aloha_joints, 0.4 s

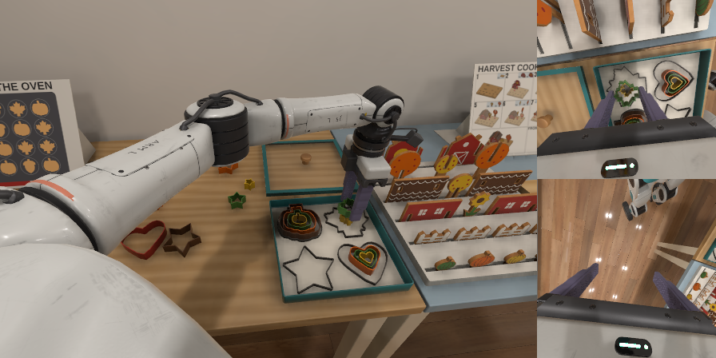R joints 155 78 -118 118 -61 115 -102, 300 -369 324, 0 0 -100, 56 83 0, 128. L joints 82 20 -85 51 -98 88 -14, 613 194 58, 0 1 -100, -69 -72 0, 56. Torso joints 399. Base. Head 40 40. Camera 135 55 527, 58 49 -64, 65 -76 0
[1.431, 0.346, -1.476, 0.881, -1.706, 1.530, -0.236, 0.44, 2.703, 1.354, -2.054, 2.053, -1.060, 2.013, -1.786, 1.00, 0.399, 0.000, 0.000, 0.000, 0.701, 0.699]

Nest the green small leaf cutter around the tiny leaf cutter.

[1.423, 0.358, -1.474, 0.897, -1.708, 1.516, -0.233, 0.38, 2.703, 1.354, -2.054, 2.053, -1.060, 2.012, -1.786, 1.00, 0.399, 0.000, 0.000, 0.000, 0.700, 0.699]
